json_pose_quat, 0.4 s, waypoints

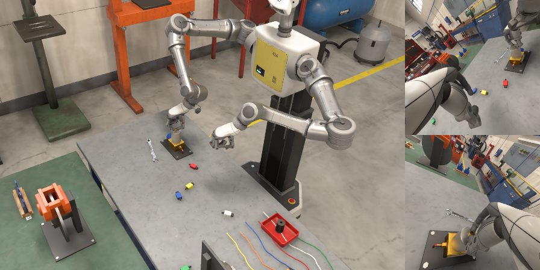R 601 -109 121, 0 0 -100, 86 -50 0, 0, tips 18 39 121, 20 62 124, 7 49 68, -12 47 60. L 573 225 227, 0 0 -100, -86 50 0, 15, tips 16 -28 122, 18 -71 124, 7 -47 80, -11 -44 71. Base. Camera 1363 1169 1299, -46 -63 -63, -82 57 3
{"right": {"position": [0.601, -0.109, 0.121], "rotation": [0.001, -0.867, -0.498, 0.000], "gripper": 0.000, "thumb": [0.018, 0.039, 0.121], "index": [0.020, 0.062, 0.124], "middle": [0.007, 0.049, 0.068], "ring": [-0.012, 0.047, 0.060]}, "left": {"position": [0.573, 0.225, 0.227], "rotation": [0.001, -0.499, 0.867, 0.000], "gripper": 0.015, "thumb": [0.016, -0.028, 0.122], "index": [0.018, -0.071, 0.124], "middle": [0.007, -0.047, 0.080], "ring": [-0.011, -0.044, 0.071]}, "base": [0.000, 0.000, 0.000]}

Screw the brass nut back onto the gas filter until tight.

{"right": {"position": [0.601, -0.109, 0.120], "rotation": [0.000, -0.997, -0.082, 0.000], "thumb": [0.020, 0.068, 0.105], "index": [0.024, 0.037, 0.108], "middle": [0.007, 0.048, 0.068]}, "left": {"position": [0.573, 0.224, 0.227], "gripper": 0.012, "thumb": [0.016, -0.030, 0.122], "index": [0.017, -0.071, 0.124]}}
